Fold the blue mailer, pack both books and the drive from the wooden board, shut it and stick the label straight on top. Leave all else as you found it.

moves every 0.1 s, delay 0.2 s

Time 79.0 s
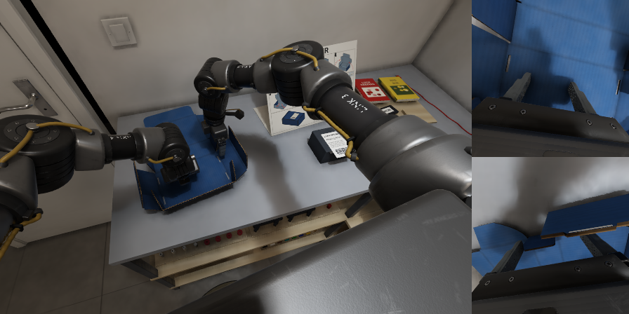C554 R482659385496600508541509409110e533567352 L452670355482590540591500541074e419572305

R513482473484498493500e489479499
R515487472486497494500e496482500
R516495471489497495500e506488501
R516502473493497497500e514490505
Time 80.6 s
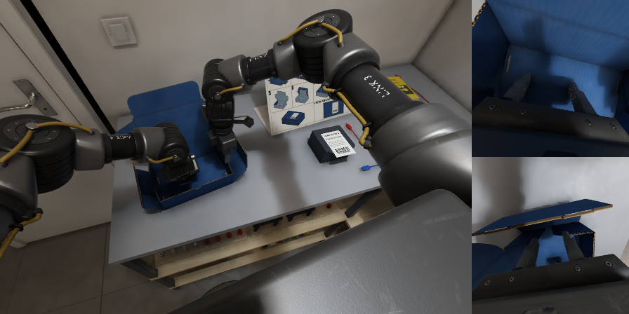C553 R490653366500600501543501410047e542555356 L452669356482590540591500541074e419572305

L499489500
L498466499498500499485
L495442495501500496500
L493433488504500494500
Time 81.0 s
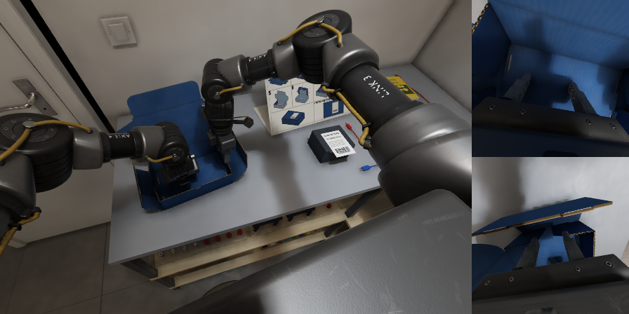C554 R490653365500600501542501409046e542555355 L452668355482590539591500541075e419572305

L488433484505500492500
L482439483506500491500
L467458484505500486500e431473467
L451477484504501481500
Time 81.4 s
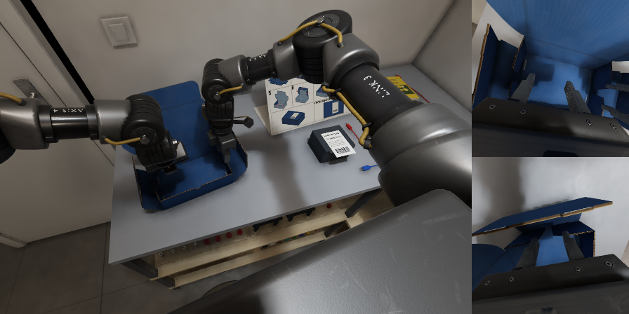C554 R490653366500600501541501409047e542555356 L449641350489589545591490541059e406555304

L437493485504501478500
L431499485504502477500
L429502485505502477500
L432503486506502477500
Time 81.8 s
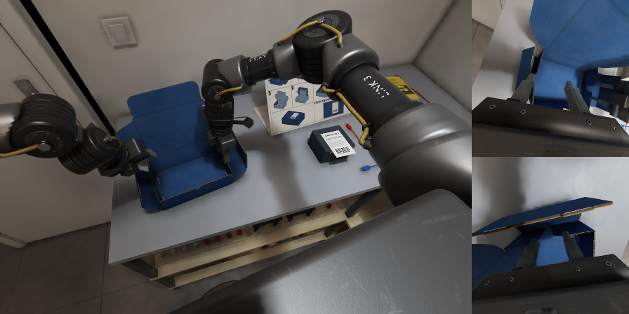C554 R490653365500600501541501409047e542555355 L431632343511586551586466539059e375551285

L445514489509499478500
L460529493513496480500e477539434
L478548497519491482500e491553449
L491555500521488485500
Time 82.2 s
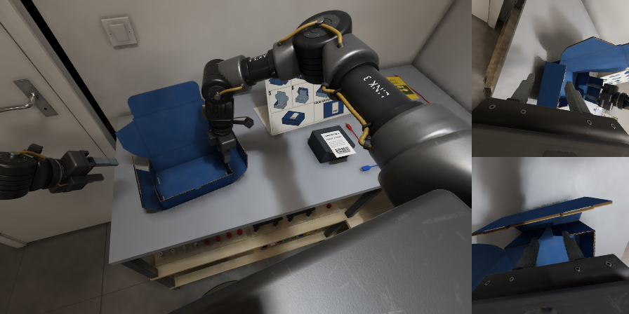C553 R490653366500600501541501409047e543555356 L407634337535573558572439533059e351562251

L497542500515490491500
hold
L499504503
hold
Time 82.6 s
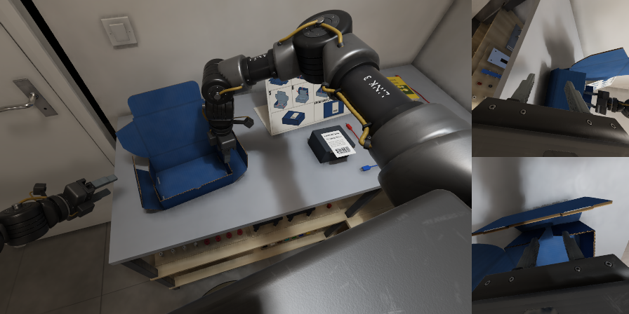C554 R490653366500600501541501409047e543555356 L404650335538553576557422526059e350582236

hold
hold
hold
L500503504
hold
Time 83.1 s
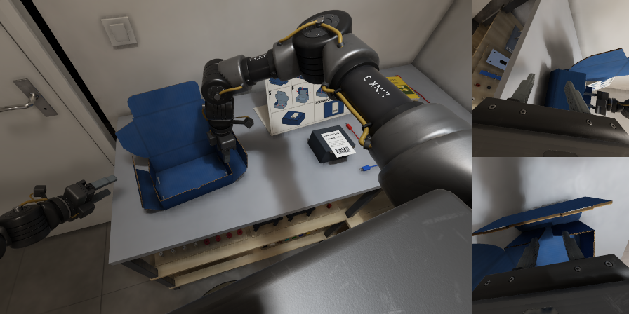C554 R490653366500600501541501409047e542555356 L403651335537552577556421525059e350583235

hold
L499502504
hold
hold
R500515501498500499496
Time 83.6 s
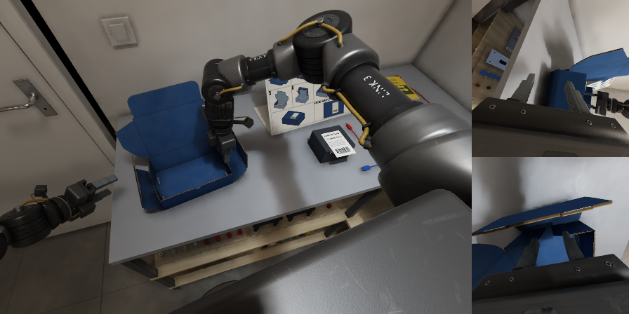C554 R490653366500600501541501409047e542555356 L403651336537552577556421525059e350583236

R500515500497500499490
R501515500496500499500
R501512500496500499500
hold
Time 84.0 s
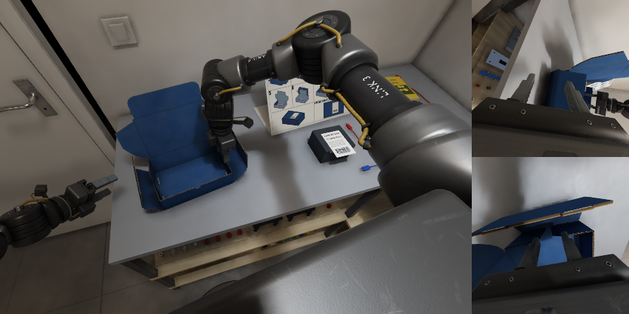C554 R490654365500600500541500409035e542556355 L403651336537552577556421525059e350583236

hold
hold
L517507510
L534511518500500499500
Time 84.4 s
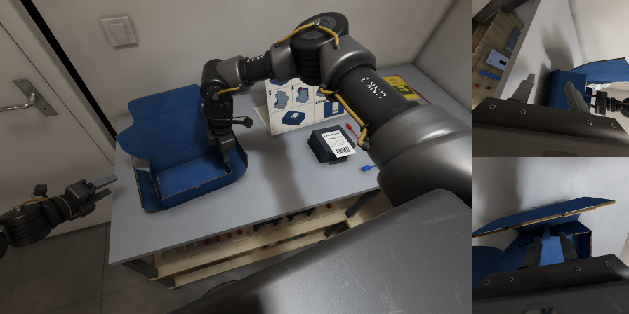C554 R490654365501600497541497409035e541556355 L403651336537552577556421525059e350583236

L545511523
L542507522499500500503
L538501519e515508529
L534497517499500500505e513504526
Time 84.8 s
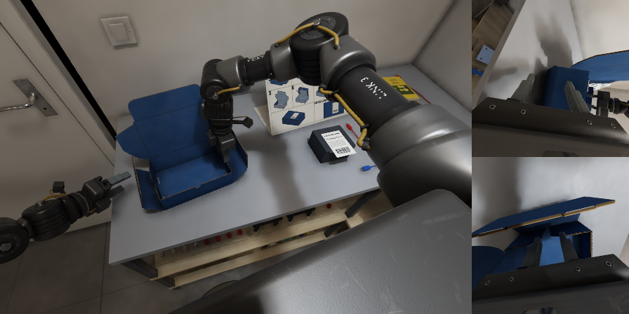C554 R490654365501600497541497409035e541556355 L414654341538551577556421525059e354589243

L529494515499500502500e511500524
L525495513498500504500
L520498511495500510500
L517503510492500515506
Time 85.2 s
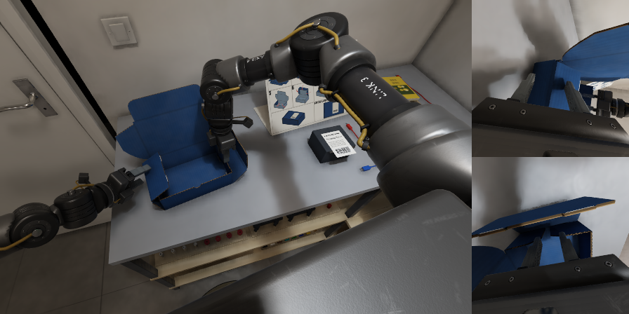C554 R490654365501600497541497409035e541556355 L427653347537552577556421526059e360591253

L514510508489501523500
L511517507486501529492
L505521505485500532500
L501523503485500531484e551482557
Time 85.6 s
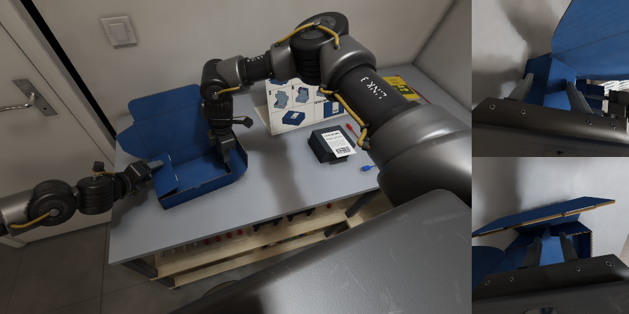C554 R490654365501600497541497409035e541556355 L434652350529562573567432531065e366587266

L499523499484500526500
L502522497483501521490
L500519494484501516500
L501517493485501511483
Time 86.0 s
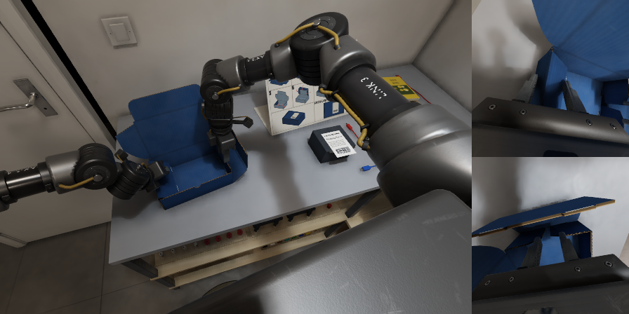C554 R490654365501600497541497409035e541556355 L435660350497582557589476540050e383580287

L498515494490500506500
L498512495494500501490
L498512495497501498490
L497511495498500498490
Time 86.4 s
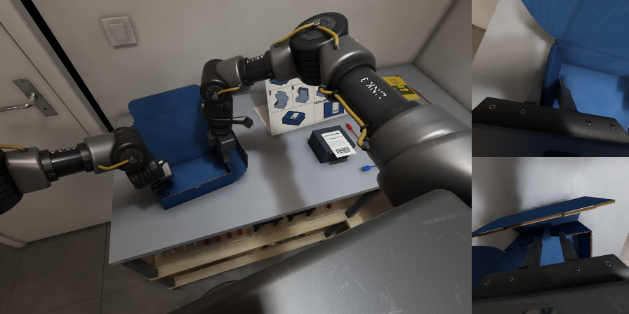C554 R490654365501600497541497409034e541556355 L434664348480588543591500542027e396578295

L498513495498500499490
L499516496497500499491
L500520497
L501524497
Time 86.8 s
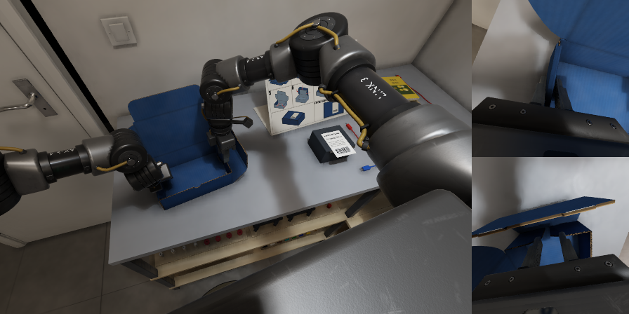C554 R490654365501600497541497409034e541556355 L432665348481588543591499542016e394579294

L501524497
L501525498
L501524498
L501522500502501500508
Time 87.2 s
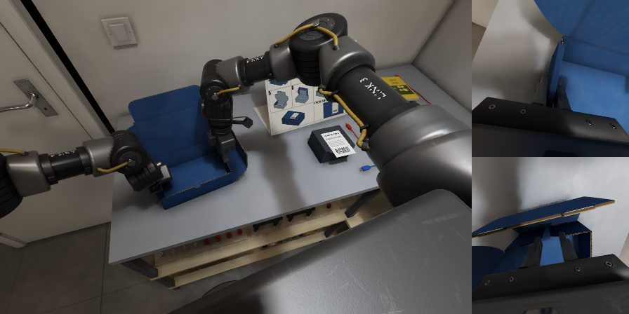C553 R490654365501600497541497409034e541556356 L432666348481589542591500542012e394580295

hold
hold
hold
L498514501505501503530
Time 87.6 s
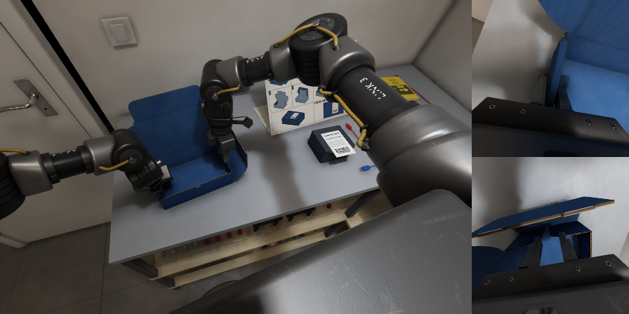C553 R490654365501600497541497409034e541556356 L432668347483591538591500542020e395580295

L498501501
L498488501505500503500
L498488502
L498492502
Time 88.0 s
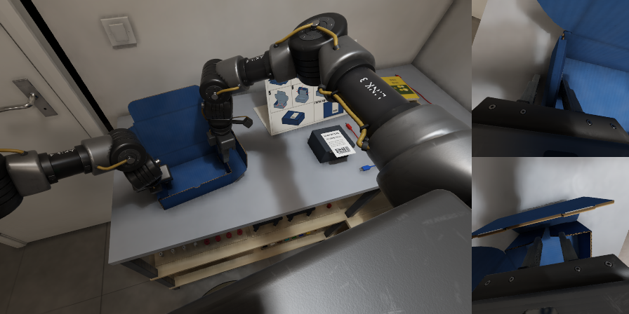C554 R490654365501600496541496409034e541556355 L433668347484591537591499541041e394580294

hold
hold
hold
hold
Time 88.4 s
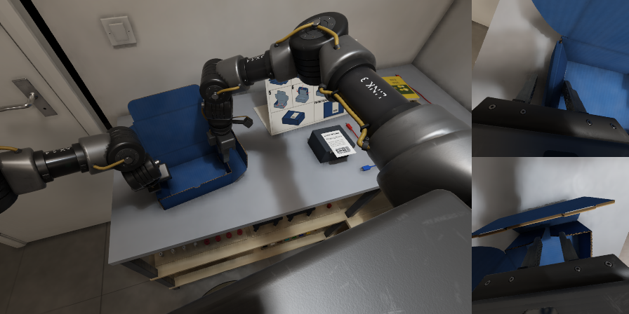C554 R490654365501600497541497409035e541556355 L432664346482589541591499541050e393578294

hold
L499502501
hold
hold
hold
